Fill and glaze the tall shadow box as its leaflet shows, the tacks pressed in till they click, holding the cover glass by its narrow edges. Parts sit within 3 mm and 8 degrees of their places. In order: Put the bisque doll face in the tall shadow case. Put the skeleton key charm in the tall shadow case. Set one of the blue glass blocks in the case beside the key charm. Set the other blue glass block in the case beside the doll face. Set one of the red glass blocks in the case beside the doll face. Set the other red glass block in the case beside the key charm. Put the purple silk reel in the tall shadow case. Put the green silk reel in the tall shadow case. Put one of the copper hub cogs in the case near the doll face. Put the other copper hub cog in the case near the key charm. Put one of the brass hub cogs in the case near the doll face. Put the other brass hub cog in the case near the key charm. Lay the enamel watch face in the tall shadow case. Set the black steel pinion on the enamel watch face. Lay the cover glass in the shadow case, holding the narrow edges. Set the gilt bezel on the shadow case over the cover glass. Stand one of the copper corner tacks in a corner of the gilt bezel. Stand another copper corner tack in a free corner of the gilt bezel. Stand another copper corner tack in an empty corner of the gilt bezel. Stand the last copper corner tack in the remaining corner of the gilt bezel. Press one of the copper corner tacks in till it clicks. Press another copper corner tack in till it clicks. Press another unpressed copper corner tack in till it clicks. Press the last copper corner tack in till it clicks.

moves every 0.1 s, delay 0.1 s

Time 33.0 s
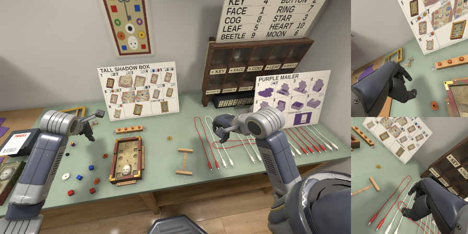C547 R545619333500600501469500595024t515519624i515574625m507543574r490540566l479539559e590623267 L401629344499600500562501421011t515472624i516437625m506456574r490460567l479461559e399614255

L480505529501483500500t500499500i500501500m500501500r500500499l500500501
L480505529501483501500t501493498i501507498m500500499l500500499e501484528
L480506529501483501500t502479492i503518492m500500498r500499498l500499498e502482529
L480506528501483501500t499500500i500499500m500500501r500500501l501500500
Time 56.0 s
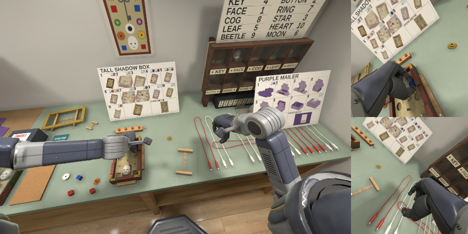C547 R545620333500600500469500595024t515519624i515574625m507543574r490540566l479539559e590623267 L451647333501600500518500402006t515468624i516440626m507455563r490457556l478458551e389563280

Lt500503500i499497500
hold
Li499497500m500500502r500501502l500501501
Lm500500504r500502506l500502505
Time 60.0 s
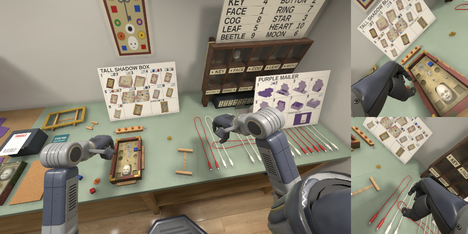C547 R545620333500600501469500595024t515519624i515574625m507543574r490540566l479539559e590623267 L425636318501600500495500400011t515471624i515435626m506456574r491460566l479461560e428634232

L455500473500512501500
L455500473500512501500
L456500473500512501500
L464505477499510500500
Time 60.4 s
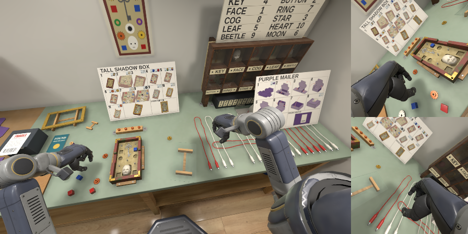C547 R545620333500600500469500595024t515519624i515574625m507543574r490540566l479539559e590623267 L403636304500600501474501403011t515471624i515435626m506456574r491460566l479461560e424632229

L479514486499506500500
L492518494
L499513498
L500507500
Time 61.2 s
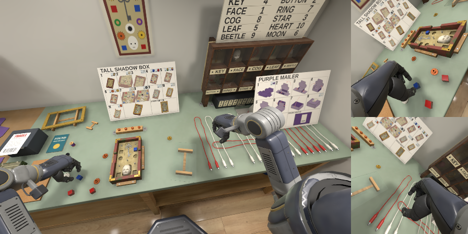C547 R545620333500600501469500595024t515519624i515574625m507543574r490540566l479539559e590623267 L397643301500600500469500405011t515471624i515435626m506456574r491460566l479461560e426633227

hold
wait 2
L501503499t500502500i500499500
L501507499
L500510499
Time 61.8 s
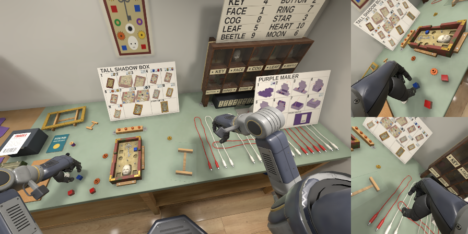C547 R545620333500600501469500595024t515519624i515574625m507543574r490540566l479539559e590623267 L397645301500600500469500405013t515473624i515434626m506456574r491460566l479461560e427633227

L500511500
L501510500
L500508499
L500505499
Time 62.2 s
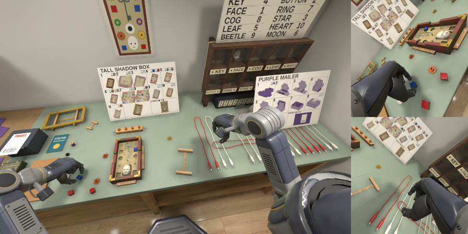C547 R545620333500600500469500595024t515519624i515574625m507543574r490540566l479539559e590623267 L397650301500600500469500405013t515473624i515434626m506456574r491460566l479461560e430634227

L500503499
hold
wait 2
Lt500494500i500506500
hold
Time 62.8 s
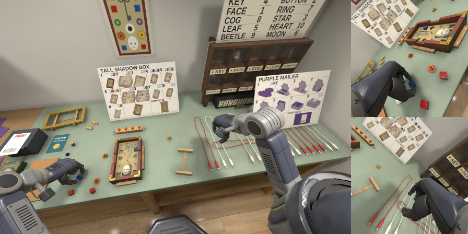C547 R545620333500600501469500595024t515519624i515574625m507543574r490540566l479539559e590623267 L397650301500600500469500405013t515473624i515434626m506456574r491460566l479461560e431634227

Li500506500
Lt500495500i501506500
Lt500499500i500502500
Lt501495499i501506498m500500499r499500499l500500499
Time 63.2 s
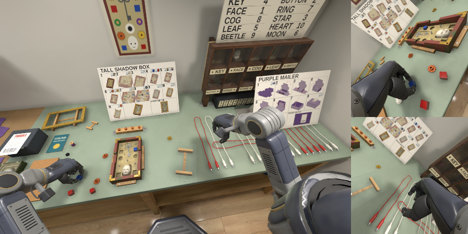C547 R545620333500600501469500595024t515519624i515574625m507543574r490540566l479539559e590623267 L397650301500600500469500405005t515468625i515440626m506456574r491460566l479461560e431634227

Lt501491497i502510496m500500497r499500497l500500497
Lt501488496i502512496l501500497
L500497499m500500497r500500497
L501492499t501488496m500500497r500500497l501499498
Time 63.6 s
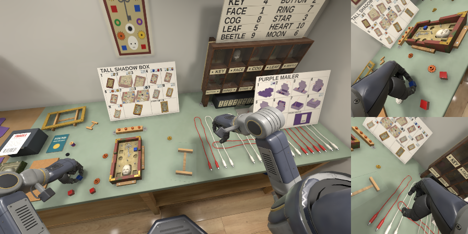C547 R545620333500600500469500595024t515519624i515574625m507543574r490540566l479539559e590623267 L397650301500600500469500405004t515467624i516441625m506456572r490460563l479460557e431634227

L501484499i502512496m500500497l501499498e488497497
L500475499m500500497r500500497l500500498
L505471500499499500500m500500497r500499497l500500498
L514472502497496500500
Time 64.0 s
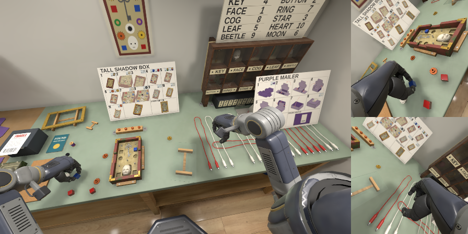C547 R545620333500600501469500595024t515519624i515574625m507543574r490540566l479539559e590623267 L397642301500600500470500405003t515467624i516441626m506456568r490460560l479460555e424632227

L525480503494492501500m500500497r500499497l500499498
L536491504490488501500
L542498506489487500500
L542499506489486501500m500500497r500499499l500499498
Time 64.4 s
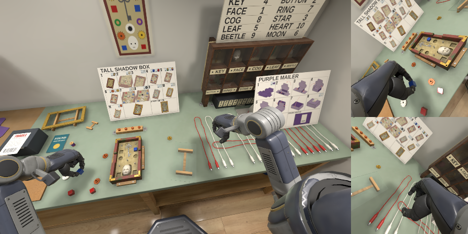C547 R545620333500600500469500595024t515519624i515574625m507543574r490540566l479539559e590623267 L412635303500599486485486402003t515467624i516441626m506456565r490459557l478459552e422632231

L542500505489486501500
L542500505489486500500e488495521
L540502505489486500500t502489497m500499499r500499499e488493524
L537505505490487501500e494494525
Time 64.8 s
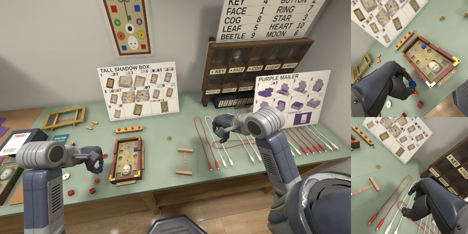C547 R545619333500600501469500595024t515519624i515574625m507543574r490540566l479539559e590623267 L428635305503596472504471404003t515467624i516441626m506456563r490458557l478458551e419630240

L528511504493490500500e502498516
L515520501497495500500
L505520499499498500500
L500513499
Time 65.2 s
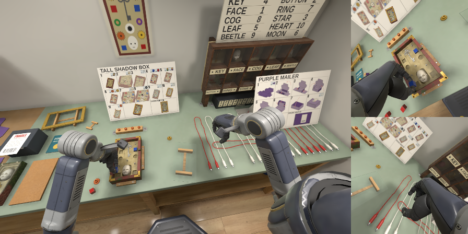C547 R545620333500600500469500595024t515519624i515574625m507543574r490540566l479539559e590623267 L439642306506593463516463409004t515467624i516441626m506455562r490457556l478458551e422631241

L499507500
hold
L500501499
hold
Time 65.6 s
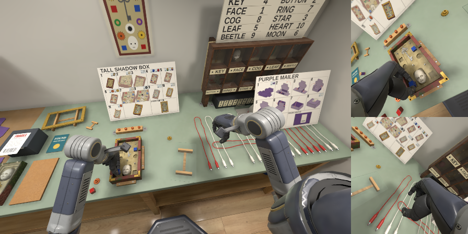C547 R545620333500600500469500595024t515519624i515574625m507543574r490540566l479539559e590623267 L439645306506593463516463409004t515467624i516441626m506455562r490457556l478458551e423632240

hold
hold
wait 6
L500500499501499501500
L499500499502499502500
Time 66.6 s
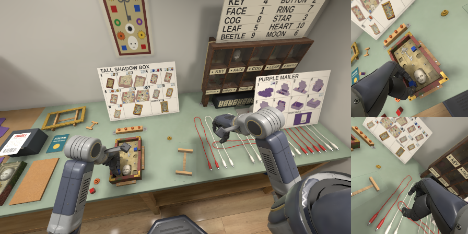C547 R545620333500600500469500595024t515519624i515574625m507543574r490540566l479539559e590623267 L439645306506593464517463408004t515467624i516441626m506455562r490457556l478458551e424632239

L499501498
L500503497
L500503498
L500503498
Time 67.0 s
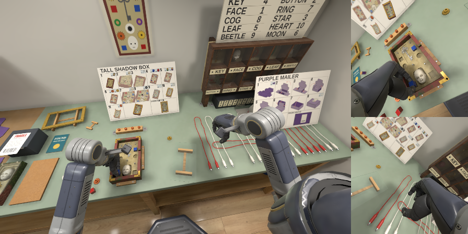C547 R545620333500600501469500595024t515519624i515574625m507543574r490540566l479539559e590623267 L438646305505594465517465408004t515467624i516441626m506455562r490457556l478458551e426633238

hold
hold
L500500499
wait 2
Lt501491498i501509497
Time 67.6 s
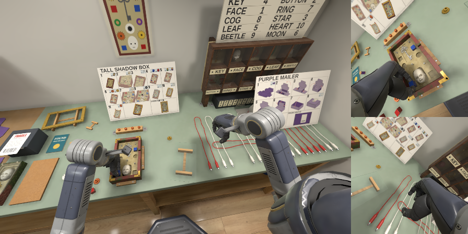C547 R545620333500600501469500595024t515519624i515574625m507543574r490540566l479539559e590623267 L439646305505594465517465408004t515467624i516441626m506455562r490457556l478458551e427633237

Lt500497499i500503499
Lt500501500i500499500
Lt500502500i500498500
Lt500503500i500496500
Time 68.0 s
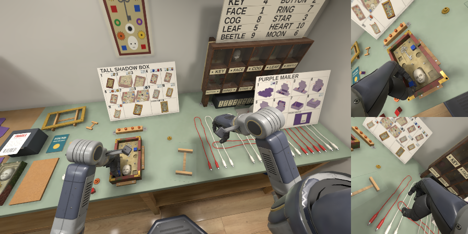C547 R545620333500600501469500595024t515519624i515574625m507543574r490540566l479539559e590623267 L439646305505594465517465408006t515469624i516441626m506455562r490457556l478458551e427633237

Lt500503500
Li499496500
Lt500503500i499496501
Li499496501
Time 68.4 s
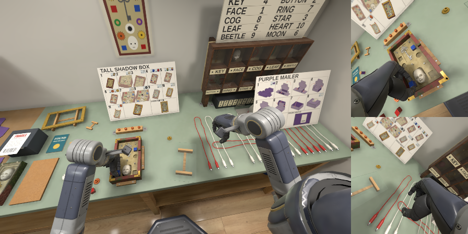C547 R545620333500600500469500595024t515519624i515574625m507543574r490540566l479539559e590623267 L439646305505594465517465408008t515470624i516439625m506455562r490457556l478458551e427633237

Lt501504500i500495501
hold
Li499495501
Lt500505501i499495501
L500499499i499494501
L500492499t500505501
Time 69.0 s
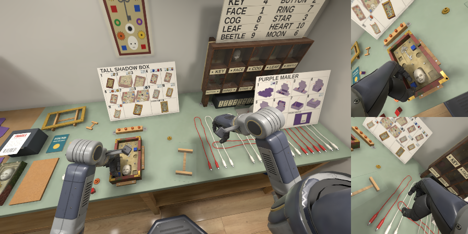C547 R545620333500600500469500595024t515519624i515574625m507543574r490540566l479539559e590623267 L438646305505594465517465408010t516471624i516437625m506455562r490457556l478458551e426633237

L499483498500499500500t500505501
L494477495502498500500i500501500
L487477492503497501500t500498500m500501504r500500503l500501503
L473485487506494502500t500496500i500503499m500502507r500501504
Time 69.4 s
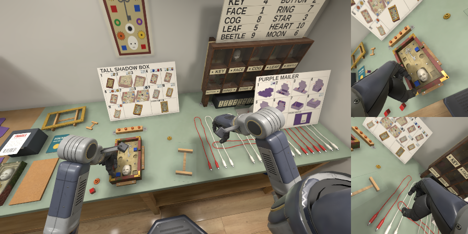C547 R545620333500600500469500595024t515519624i515574625m507543574r490540566l479539559e590623267 L434637303505595469521469407015t516474624i515434626m506455564r490458557l478459552e422631240

L462494481509491503500m500501508r500502507l501502506e521508470
L457498478510489503500m500500505l500501504e537510468
L456499478510489503500m500499504r500500504l500500503
L456500478510490504500m500500502r500500502l500500502
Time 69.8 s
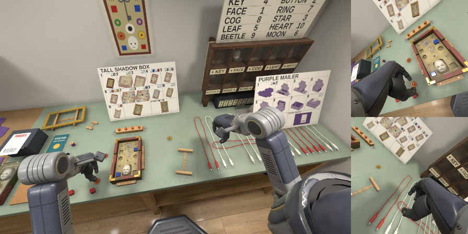C547 R545620333500600501469500595024t515519624i515574625m507543574r490540566l479539559e590623267 L418636296505598483536482408011t516471624i515435625m507456571r490459563l478460557e437635229

L456500478509490505500m500500502r500500502
L457501479509489504500m500500502l501501502
L460504481509490503500r500500502l501501502
L474512487506494503500m500500502
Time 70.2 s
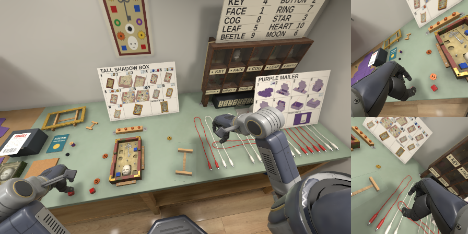C547 R545620334500600500469500595024t515519624i515574625m507543574r490540566l479539559e590623267 L397638286501600499552498414011t516471624i515435625m507456573r490459566l479461559e454636230

L489518493502497502500e526497504
L497515497
L500508499500500500500
L500504500
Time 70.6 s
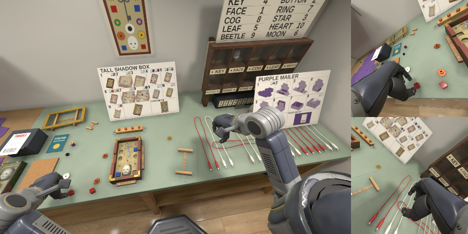C547 R545620334500600500469500595024t515519624i515574625m507543574r490540566l479539559e590623267 L395643286500600500553500415010t516471624i515435625m507456574r490459566l479461560e461635231

hold
L500501499
L500500499
hold
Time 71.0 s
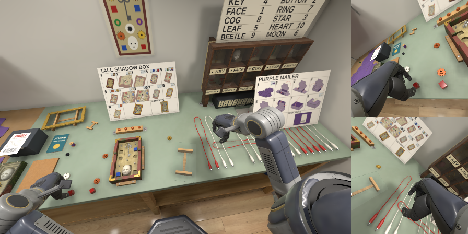C547 R545620334500600500469500595024t515519624i515574625m507543574r490540566l479539559e590623267 L395643286500600500553500415010t516471624i515435625m507456574r490459566l479461560e462635232

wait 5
L499500499
hold
hold
hold
L500505499t500502500i500498500
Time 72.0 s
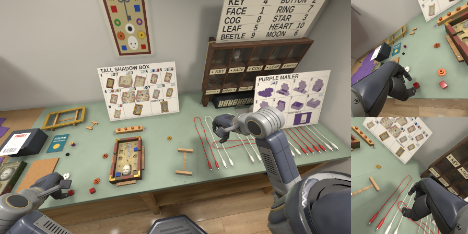C547 R545620334500600500469500595024t515519624i515574625m507543574r490540566l479539559e590623267 L395644286500600500553500415011t516471624i515435625m507456574r490459566l479461560e462635232

L499511499
L500514499
L500513500
L500509499
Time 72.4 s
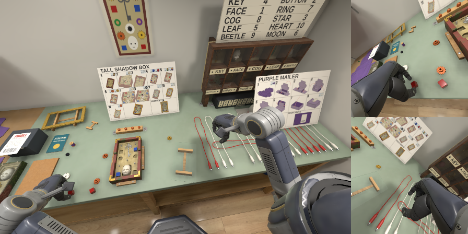C547 R545620334500600500469500595024t515519624i515574625m507543574r490540566l479539559e590623267 L395649286500600500553500415013t515473624i515433625m507456574r490459566l479461560e467634232

L500505499
L500502499
hold
L500500499501500500500
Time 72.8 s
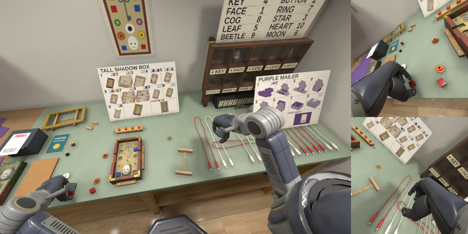C547 R545620334500600501469500595024t515519624i515574625m507543574r490540566l479539559e590623267 L395650286500600500553500415013t515473624i515433625m507456574r490459566l479461560e468633232

hold
hold
Lt500495500i500503500
Lt500494500i500504500
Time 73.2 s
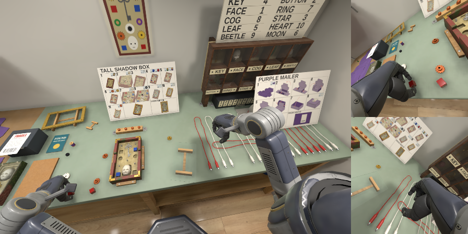C547 R545620334500600500469500595024t515519624i515574625m507543574r490540566l479539559e590623267 L395651286500600500553500415013t515472624i515434625m507456574r490459566l479461560e468633233

hold
Lt499495500i500504500
Lt499495500i500504500
Li500504500
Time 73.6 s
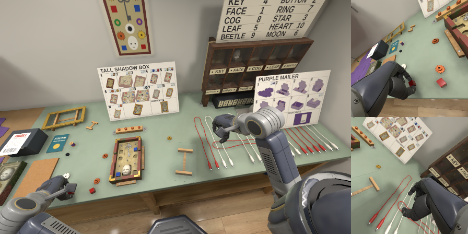C547 R545620334500600500469500595024t515519624i515574625m507543574r490540566l479539559e590623267 L395650286500600500553500415005t515467625i515438625m507456574r490459566l479461560e468633233

Lt500497499i500502499
Lt501493498i501506498m500500498r500500498l500500498
Lt502489496i502510496m500500497r500500497
Li502511497l501500497
L500499499t502489496i502512496m500500497r500500497l501499497
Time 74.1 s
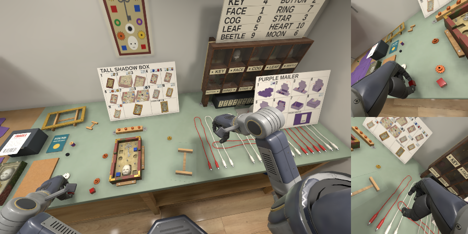C547 R545620334500600500469500595024t515519624i515574625m507543574r490540566l479539559e590623267 L395651286500600500553500415003t515465624i516439625m507456572r490459564l479461558e468633233

L500495499i501511497m500500497r500500497
L500489499t501489497m500500497l500500498
L500479500m500500497r500500497l500500498
L502472500499501500500
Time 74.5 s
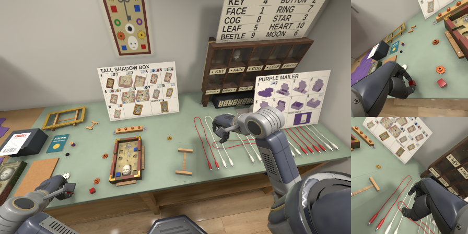C547 R545620334500600500469500595024t515519624i515574625m507543574r490540566l479539559e590623267 L395645286500600500553500415003t515465624i515439625m507456569r490459561l479460555e464634232

L511471503498502499500m500500497r500500497l500499498
L522475509496504498500
L535485513494506498500m500500497r499499498l500499498
L544495517493508497500
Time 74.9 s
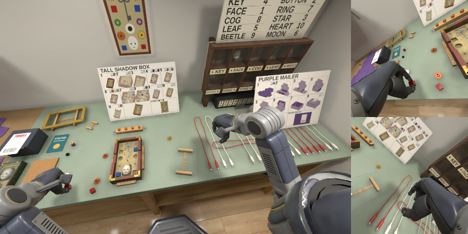C547 R545620334500600501469500595024t515519624i515574625m507543574r490540566l479539559e590623267 L402635289501600496549496413003t515465624i515439625m507456566r491459558l479460553e452636229

L548500519492509496500m500500497r499499498
L549501519491509496500
L549500518491509497500m500499498r500499499l500499499
L548500518492509496500
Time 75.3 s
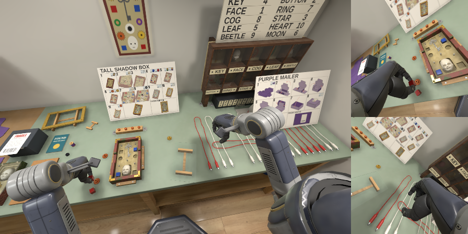C547 R545620334500600501469500595024t515519624i515574625m507543574r490540566l479539559e590623267 L424635297504598482536482409003t515465624i515439625m507456563r490459556l478459551e437635231

L546500518493508496500e456489531
L544500517493508496500e448481538
L542502516493508496500e455477541
L541505516493507496500e479482540
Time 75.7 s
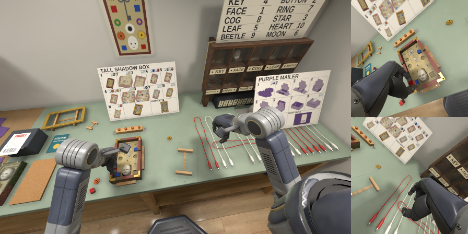C547 R545620333500600501469500595024t515519624i515574625m507543574r490540566l479539559e590623267 L444635304505595470523470408003t515465624i515439625m507455562r490458556l478458551e416628247

L531512511495505497500
L515521505498503498500
L504520501
L500512499
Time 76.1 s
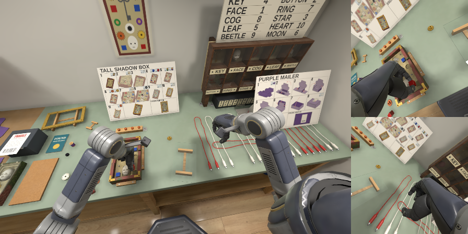C547 R545620333500600500469500595024t515519624i515574625m507543574r490540566l479539559e590623267 L455642308506593463516463409003t515465624i515439625m507455562r490458556l478458551e417628250

L499506499
hold
L500501499
hold
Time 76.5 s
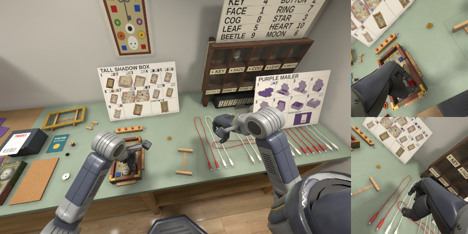C547 R545620333500600500469500595024t515519624i515574625m507543574r490540566l479539559e590623267 L455645308506593464516463408003t515465624i515439625m507455562r490458556l478458551e418629249

hold
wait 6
L499499499500499500500
hold
L500499498500499501500
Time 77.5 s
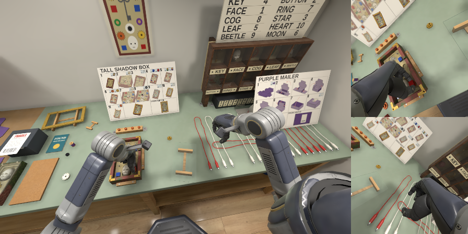C547 R545620333500600500469500595024t515519624i515574625m507543574r490540566l479539559e590623267 L455645308506593464516463409003t515465624i515439625m507455562r490458556l478458551e419629249

hold
hold
L500500499
L500502498
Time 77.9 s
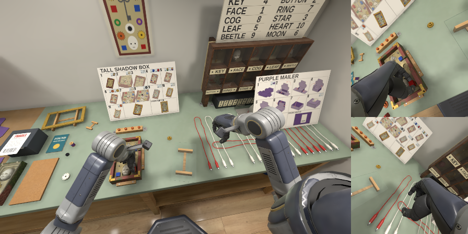C547 R545620333500600500469500595024t515519624i515574625m507543574r490540566l479539559e590623267 L455645308506593464517463409003t515465624i515439625m507455562r490458556l478458551e419629249

L500503498
L500503498
L500503498
L500502498
